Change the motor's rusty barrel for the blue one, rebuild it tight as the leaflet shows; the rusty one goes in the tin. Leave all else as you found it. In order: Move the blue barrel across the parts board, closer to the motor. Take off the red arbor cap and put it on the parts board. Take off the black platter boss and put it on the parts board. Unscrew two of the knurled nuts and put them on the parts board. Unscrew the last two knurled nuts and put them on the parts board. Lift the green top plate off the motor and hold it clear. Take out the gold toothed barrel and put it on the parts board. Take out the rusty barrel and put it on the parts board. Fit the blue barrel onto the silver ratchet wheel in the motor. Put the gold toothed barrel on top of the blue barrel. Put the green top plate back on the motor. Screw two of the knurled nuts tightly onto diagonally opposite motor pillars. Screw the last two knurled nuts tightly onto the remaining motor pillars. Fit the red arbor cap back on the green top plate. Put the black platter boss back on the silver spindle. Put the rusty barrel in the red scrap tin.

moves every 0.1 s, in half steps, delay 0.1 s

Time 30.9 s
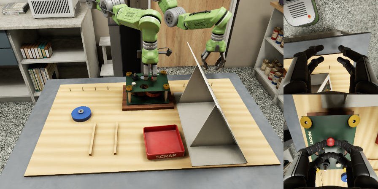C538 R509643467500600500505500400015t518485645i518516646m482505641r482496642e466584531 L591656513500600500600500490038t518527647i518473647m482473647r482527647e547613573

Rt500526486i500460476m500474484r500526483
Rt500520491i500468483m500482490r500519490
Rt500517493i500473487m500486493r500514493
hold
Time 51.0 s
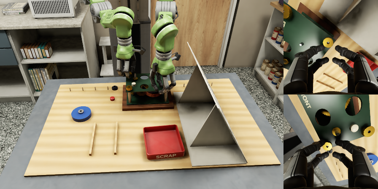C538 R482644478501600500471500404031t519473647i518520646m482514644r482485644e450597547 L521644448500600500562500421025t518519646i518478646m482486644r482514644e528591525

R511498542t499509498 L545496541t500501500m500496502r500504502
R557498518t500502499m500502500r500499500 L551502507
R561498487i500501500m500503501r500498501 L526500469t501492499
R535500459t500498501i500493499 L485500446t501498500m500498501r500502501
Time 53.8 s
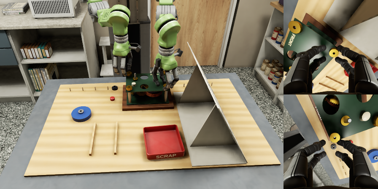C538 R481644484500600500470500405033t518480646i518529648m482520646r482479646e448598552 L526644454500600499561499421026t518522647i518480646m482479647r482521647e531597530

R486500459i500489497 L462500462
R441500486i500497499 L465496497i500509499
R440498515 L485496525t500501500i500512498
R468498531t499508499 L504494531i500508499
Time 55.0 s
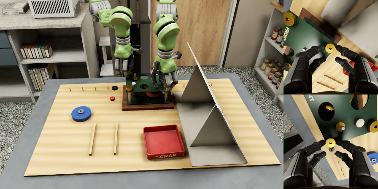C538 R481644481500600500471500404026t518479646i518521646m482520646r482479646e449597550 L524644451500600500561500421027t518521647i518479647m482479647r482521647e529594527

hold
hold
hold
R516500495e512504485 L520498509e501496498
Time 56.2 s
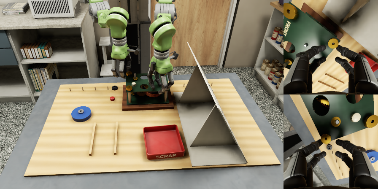C538 R477644480501600500471501404029t519476647i518521646m482520646r482479646e447597550 L520644451500600499561500421028t518524647i518480646m482479647r482521647e528594528

R567498502t500501500 L543500485t501491498
R551498469 L505500453
R509502455i500490498 L467502449t500499500
R461500472e493510483 L448498480e484472473
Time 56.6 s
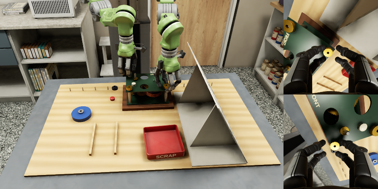C538 R486644481500600500470500405029t518480646i518525647m482520646r482479646e451596548 L527644450500600500561500421029t519520646i518475647m482479647r482521647e531593526

R434500503i500499500 L457496521i500511498
R448498535 L494498553
R482498551t498510497 L531496557i500502500
R535498533t499505498 L549498523
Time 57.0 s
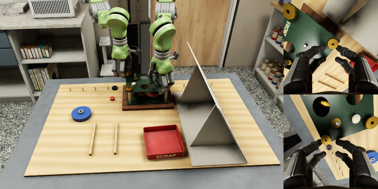C538 R478644480501600501471501404030t519475648i518521646m482520646r482479646e447598550 L521644451500600499561500421028t518524647i518479647m482479647r482521647e528594529

R565498501t500501500 L542500483t501491498i500499500
R551500469 L506500451
R514502454i500489498 L467502447t500499500
R464500471 L447498482t500501500i500505499
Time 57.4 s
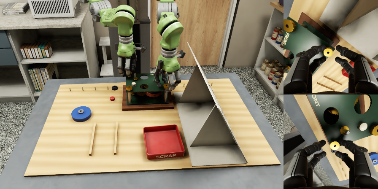C538 R485644481500600500470500405030t518480646i518525647m482520646r482479646e451596548 L527644450500600500561500421030t519520646i518474647m482479647r482521647e531592526

R434498503i500498499 L456496523i500512498
R447498537i500501500 L494498553
R482496551t498510497i500501500 L531494557i500502500
R535498533 L549498523
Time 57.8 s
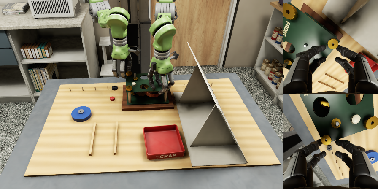C538 R478644480501600500471501404029t519475648i518520646m482520646r482479646e447597550 L521644451500600499561500421028t518524647i518480646m482479647r482521647e528593529

R565498501t500501500 L542502483t500491498i500499500
R551500467 L506500451
R512502453t500499501i500489498 L469502449t500499500
R463500473 L450496481
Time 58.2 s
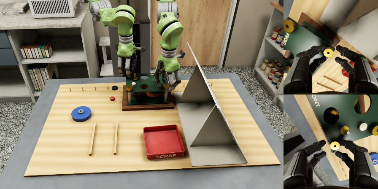C538 R485644481500600500470500405030t518480646i518525647m482520646r482479646e451596548 L527644450500600500561500421029t518520646i518475647m482479647r482521647e531592526

R433498504i500498500e474518514 L455496520i500511498
R449498537 L493496552i500507499
R484498552t499510497 L531496557i500502500
R536498531 L551498524
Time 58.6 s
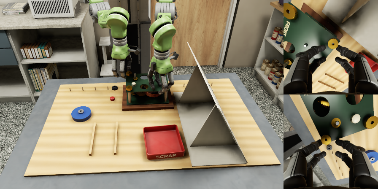C538 R478644480501600500471501404029t518475648i518520646m482520646r482479646e447598550 L521644451500600499561500421029t518524647i518479646m482479647r482521647e528593529

R566498499t500501500 L542502483t501491498i500499500
R551500469 L506500451
R512502453i500489498 L469502449t500499500
R463500473 L450498481
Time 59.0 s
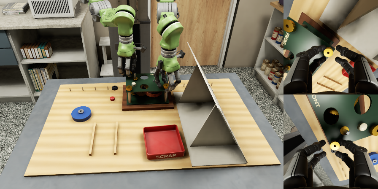C538 R485644481500600500470500405030t518479646i518525648m482520646r482479646e451596548 L527644450500600500561500421029t519520646i518475647m482479647r482521647e531592526

R433498504i500499499 L455496520t500501500i500512498
R447498537 L494496553
R485496550t499510498i500501500 L529494558i500502500
R538498532 L539498528
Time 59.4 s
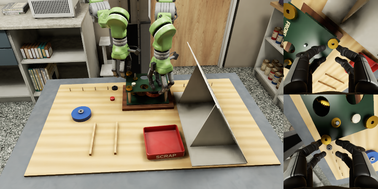C538 R477644480501600500471501404029t519476648i518520646m482520646r482479646e447597550 L521644451500600499561499421028t518524647i518480646m482479647r482521647e528593529

R564500503t500501499 L524502491t500491498i500499500
R547500480 L505502474t500492498i500499500
R509502474t500499500i500489498 L491502478t500496499
R481498487i500492498 L488498492t500500501
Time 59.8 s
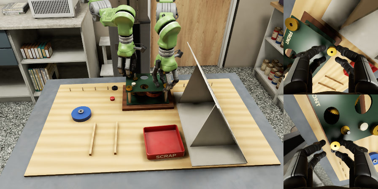C538 R485644482500600500470500405031t518480646i518526648m482520646r482479646e450596549 L525644452500600500561500421025t519520646i518480646m482479647r482521647e530593529

R473498505i500498499 Lt500502501
R481496512
Li500502500
Ri500500501
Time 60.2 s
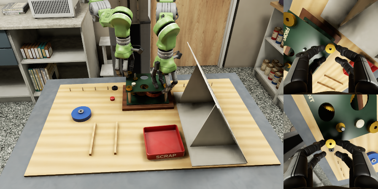C538 R482644481501600500471500404026t518479646i518521646m482520646r482479646e449596550 L524644451500600500561500421026t519521647i518478647m482479647r482521647e529592528

hold
hold
L499498502
R501498503 L502498505
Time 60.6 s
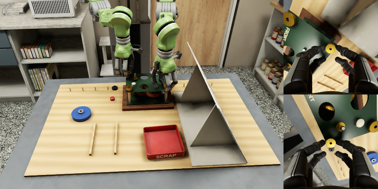C538 R482644481500600500471501404026t518479646i518521647m482520646r482479646e449596549 L524644451500600500561500421026t519521647i518479647m482479647r482521647e529592528

R516498497 L520498509
R529498489 L531498508
R523498482 L505498480
R500500481 L468500457
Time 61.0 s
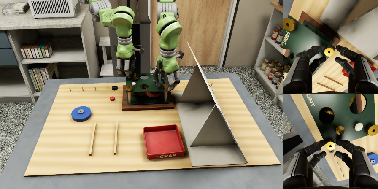C538 R484644479500600500471500404026t518479646i518521647m482520646r482479646e451595547 L527644452500600500561500421026t519521647i518479647m482479647r482521647e531593528

R462500493 L450496479500500500500i500504499
R435500510 L456498517i500511497
R450500536 L496498549
R488498549t499510498 L532496555i500502500
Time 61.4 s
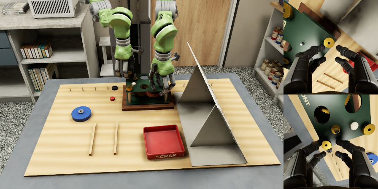C538 R480644478501600501471501404035t519470648i518521647m482520646r482479646e449595548 L521645448500600500562500421027t519521647i518478647m482479647r482521647e527590525

R538498532 L551498524
R564498503t500501500 L544502483t500492498i500499501
R549498468 L504500451t500496499
R512502453i500489497 L467502449t500499500
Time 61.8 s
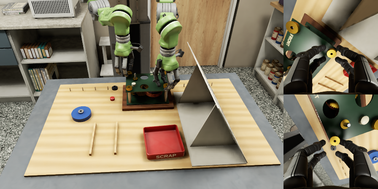C538 R483644483500600500470500405035t518480646i518530649m482520646r482479646e449595551 L527644452500600500561500421026t518521647i518480647m482479647r482521647e531593529

R461500472 L448496480
R434500503i500499499e473516516 L457496521t500501500i500513497
R447498537 L494498553
R485496550t499511498 L531496557i500502499
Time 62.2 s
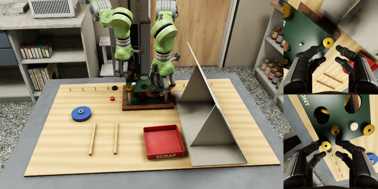C538 R480644478501600501471501404034t520470648i518520646m482520646r482479646e449595548 L521645448500600501562501421027t518520647i518478647m482479647r482521647e528590525

R536498531 L549498523
R565500501t500501499 L544502483t501492498
R551500469t500499500 L506500451i500499501
R514502454i500489498 L467502447t500499500
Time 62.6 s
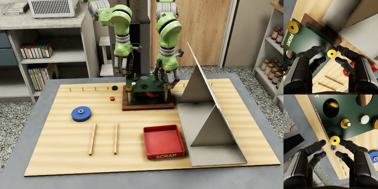C538 R483644483500600500470500405034t519480646i518530648m482520646r482479646e449596551 L527644453500600500561500421025t518522647i518480646m482479647r482521647e531593529

R464500471i500495499 L448496480
R434498503i500499500 L457496521i500512498
R449498538 L494496553i500507498
R484498552t499511498 L533496558i500502499
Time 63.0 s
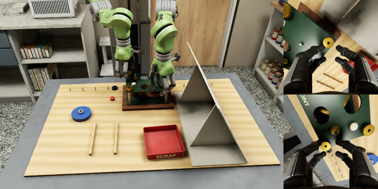C538 R480644477501600501471501404035t520469648i518520646m482520646r482479646e449595548 L521645448500600501562501421027t518521647i518478647m482479647r482521647e528589525

R538498532 L549500523
R566498499t500501499 L541502480t500493498i500499500
R550500466t500499500 L505500449
R509504455t500499500i500489498 L467502449
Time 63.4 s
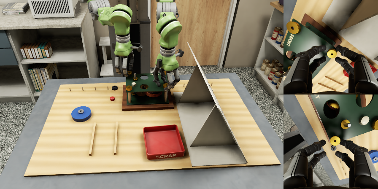C538 R483644483501600500470500405035t519480646i518530648m482520646r482479646e449595551 L527644453500600500561500421025t518521647i518480646m482479647r482521647e531593529

R461500472i500495499e493506485 L445496481
R433498504i500499500e474518514 L456496523t500501500i500513498
R449498538 L494496553e502546543
R487498550t499511498 L533496558i500502500
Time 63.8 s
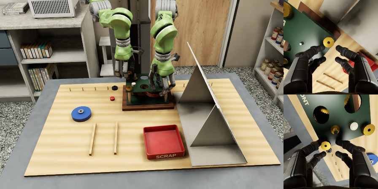C538 R480644478501600501471501404035t519469648i518520646m482520646r482479646e449596548 L520645448500600501562501421026t518520646i518478647m482479647r482521647e527589525

R538500532 L552500522i500499500
R566498499t500501500 L543502481t500492499
R549500468 L504502451
R509502455i500489498 L467502449t500499500
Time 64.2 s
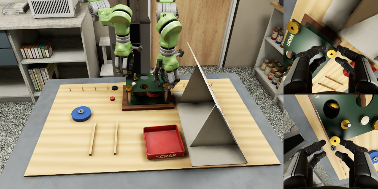C538 R483644483501600500470500405034t519480646i518530648m482520646r482479646e449596550 L527644453500600500561500421026t518522646i518480646m482479647r482521647e531594529

R461498472i500495499 L457496477
R434498503i500499499 L475496512i500513498
R453498526i500501500 L496496530i500510498
R490500530t499511498i500501500 L512496527i500507499
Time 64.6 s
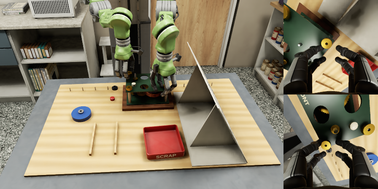C538 R480644478501600501471501404035t520470648i518520646m482520646r482479646e449595548 L522645447500600501562501421028t518521647i518477647m482479647r482521647e528590524

R518500517t499506499 Li500501500
R526500498t500501499 L508502503i500498500
R519500494t500499500 Li500498500
hold
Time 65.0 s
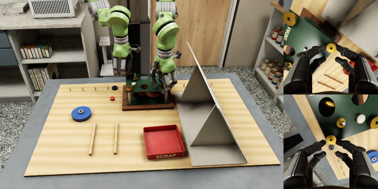C538 R480644481500600500471500404025t518480646i518521646m482520646r482479646e448596550 L523644451500600500561500421025t518521647i518480646m482479647r482521647e529592527

R501498504 L499496504
Li500501500
hold
hold
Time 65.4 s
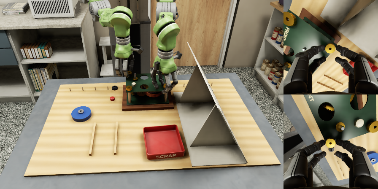C538 R481644480500600500471500404026t518479646i518521646m482520646r482479646e449596549 L524644450500600500561500421027t518521647i518478646m482479647r482521647e529592527

hold
hold
hold
R499496502t500505500i500496500m500496500r500504500 L499496502t500495500m500505500r500495500
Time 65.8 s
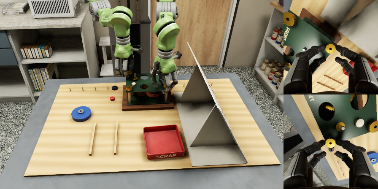C538 R482644480500600500471500404026t518479646i518521646m482520646r482479646e449596549 L524644450500600500561500421026t518521647i518479646m482479647r482521647e529592527

R499494502 L499494502
Ri500496500r500504500 L499494502t500495500m500505500r500495500
Rt500501500i500499500m500499500 Lt500497499i500507498m500505498r500495498
Rt500509496i500487495m500490496r500511496 Lt500489495i500520493m500516493r500484493
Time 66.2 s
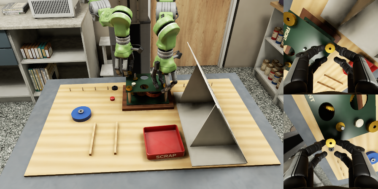C538 R482644480500600500471500404023t518481647i518520647m482517646r482482646e449595549 L524644450500600500561500421023t518517647i518478647m482484647r482516647e529592527

Rt500518492i500475489m500478490r500522490 Lt500481490i500531486m500526486r500474486
R499496502t500524489i500467484m500471485r500528485 L499496502t500479489i500532484m500525486r500475486
R499494502i500469484m500480489r500520489 L499494502t500478489i500533484m500519489r500481489
R499490502t500524489i500468484m500482490r500518490 L499490502t500478490m500519490r500481490
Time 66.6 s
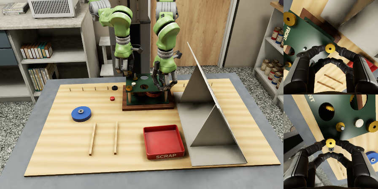C538 R482644480500600500471500404019t518483646i518518646m482505641r482494642e449595549 L524644450500600500561500421019t518516646i518481646m482495641r482505641e529592527

R499488502t500523489 L501488503
R499484502 L501484504
R499484504 L501482504
R499482504 L499480502
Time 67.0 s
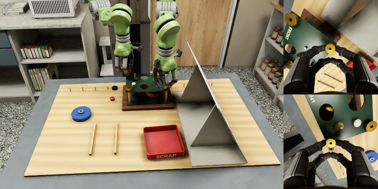C538 R481641480500600500471500404019t518483646i518518646m482505641r482495642e449594549 L524641450500600500561500421019t518516646i518481646m482495642r482505642e529591527

R499482502 L499482502
R499486502 L499486502
R501490503 L501490504
hold
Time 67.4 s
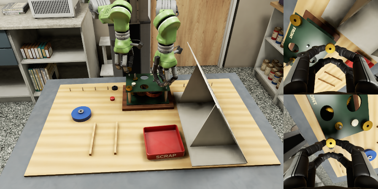C538 R481638480500600500471500404019t518483646i518518646m482505641r482495642e449592549 L524638450500600500561500421019t518516646i518481646m482495642r482505642e529589526

hold
R499498502 L499498502
hold
hold
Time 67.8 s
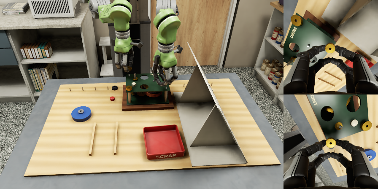C538 R482638480500600500471500404019t518483646i518518646m482505641r482495642e449592549 L524638450500600500561500421019t518516646i518481646m482495642r482505642e529589526

hold
R499490502 L500498513500498500500
R497480503500498500500 L498498525
R489476502500492500500 L498498537500496500500
R475478500500482500500 L495496551500494500500
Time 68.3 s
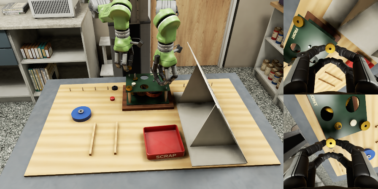C538 R481636480500600500471500404019t518483646i518518646m482505641r482495642e449591549 L524638452500600500562500422019t518516646i518481646m482495642r482505642e529590528

R446490492500460500500 L494496574500490500500
R420506485500440500500 L495496594500486500500
R412532485500434500500 L506498606502484501500
R418554487500436500500 L523498607503484499500
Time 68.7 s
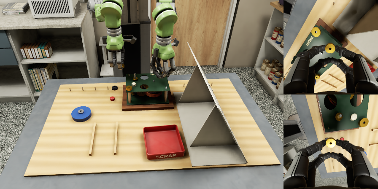C538 R471634478501600501498501400019t518483646i518518646m482505641r482495642e446592549 L523637466500600499567499426019t518516646i518481646m482495642r482505642e529597541

R430572489499444502500 L547502598504484499500
R442582491497452501500 L568510585504484501500
R452586492497458501500 L585526565504484501500
R460582493498464499500 L594542547503484499500
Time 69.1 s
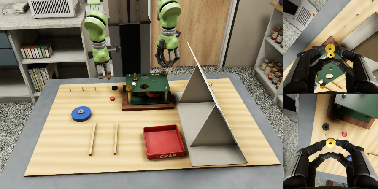C538 R455649475500600501539501408019t518483646i518518646m482505641r482495642e441602549 L531638487500600499576499435019t518516646i518481646m482495642r482505642e533601561

R474572495499478502500 L595556526503486499500
R485560499 L592564515503488499500
R496542501497498501500 L583570510501488498500
R499526502 L571574509501490498500
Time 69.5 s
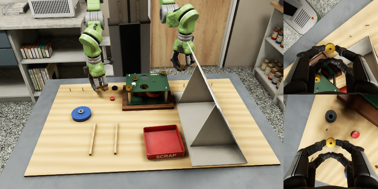C538 R449663474500600501554501416019t518483646i518518646m482505641r482495642e439610550 L549647493500600500581500442019t518516646i518481646m482495642r482505642e538608566

R501510503 L544570507
L518560504498498499500
L504544501
L499528502
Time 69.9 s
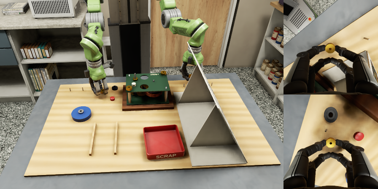C538 R449668474500600501555501416019t518483646i518518646m482505641r482495642e439611550 L561664494499600501585501447019t518516646i518481646m482495642r482505642e540614567

L497512501499500497500
L497504501
hold
hold
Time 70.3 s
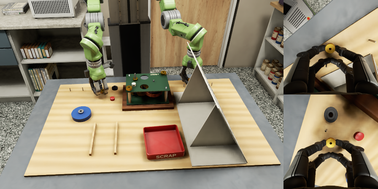C538 R449668474500600500555501416019t518483646i518518646m482505641r482495642e439611550 L561668494500600500585500447019t518516646i518481646m482495642r482505642e540615568

hold
Rt500512496i500483494m500491496r500510496 Lt500489496i500518494m500510496r500490496
Rt500501500i500499500m500499500r500501500 Lt500501500i500501500m500501500r500499500
Rt500499500i500501500m500501500r500499500 Li500499500m500499500r500501500
Rt500499500i500501500m500501500r500499500 Lt500501500i500499500m500499500r500501500
R499500502t500498499i500501499m500502499r500498499 Lt500501499i500498499m500498499r500502499
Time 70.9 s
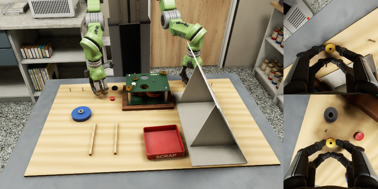C538 R449668474500600500555501416022t518482647i518520647m482506642r482493643e439611550 L561668494500600500585500447022t518518646i518479647m482493643r482507643e540615568

Rt500498500i500502500m500502500r500498500 Lt500502500i500498500m500498500r500502500
Rt500492499i500508499m500512502r500488502 Lt500508500i500492500m500487502r500513502
Rt500494500i500507500m500515504r500486504 Li500493500m500485503r500515503
Ri500504500m500514504r500486503 Lt500505500i500496500m500486503r500514503
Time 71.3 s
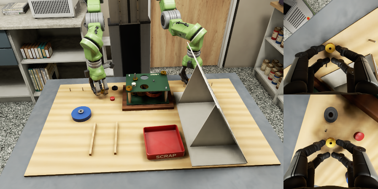C538 R449668474500600500555501416029t518478646i518523646m482510642r482490643e439611550 L561668494500600500585500447028t518521646i518476646m482490643r482510643e540615568

Rm500509502r500491502 Li500501500m500491502r500509502
R499492502m500505501r500495501 L501492503
R499480502m500503501r500497501 L499480502m500497501r500503501
R503466499500502500500 L497462501
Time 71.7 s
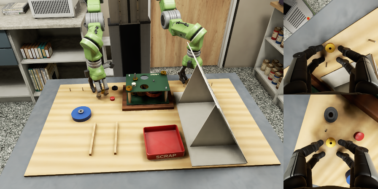C538 R449668474500600500555501416037t518474646i518527646m482524646r482476646e439611550 L561667494500600500585500447037t518526646i518473646m482476646r482524646e540615568

R510450495500504500500 L491442501
R524436487500508500500m500501500 L474432502500518500500
R538428475500514500500 L446430503500550500500
R550422466500518500500 L423432503502576501500
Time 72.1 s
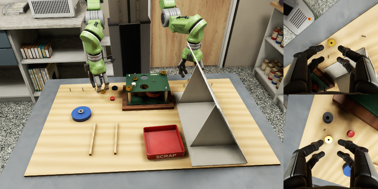C538 R451658473500600500552500415037t518474646i518527646m482526647r482475646e440607548 L559656494500600500582499443036t518526646i518474646m482474647r482526647e540611567

R555420462501520498500 L408432502502588501500
R560430459501522498500 L406440497502594501500
R569446454500524500500 L408450490501600503500
R574466451500526500500 L417464476501600503500
